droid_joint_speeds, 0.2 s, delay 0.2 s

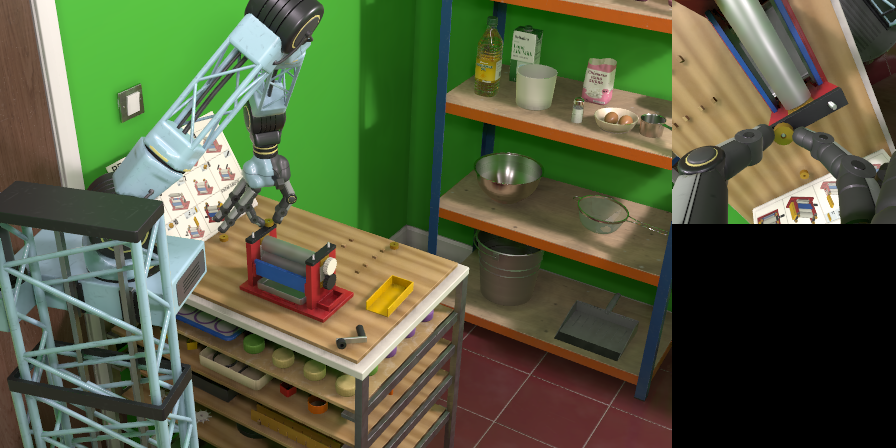R joints 58 41 53 128 -55 40 -92, 545 -126 185, -1 0 -100, -60 80 0, 19, tips 0 -23 176, 30 125 157, 0 20 178, -30 121 160. Torso joints 684. Base. Camera -1330 -820 1347, 83 23 -51, 27 -96 0

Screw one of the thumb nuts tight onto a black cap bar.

[-0.35, -0.20, -0.43, 0.00, 0.35, -0.22, 1.54, 0.99, 0.000, 0.006, -0.005, 0.000, -0.026, 0.020, 0.000, -0.016, -0.009, 0.000, -0.022, 0.017, 0.002, 0.000, 0.000, 0.00]
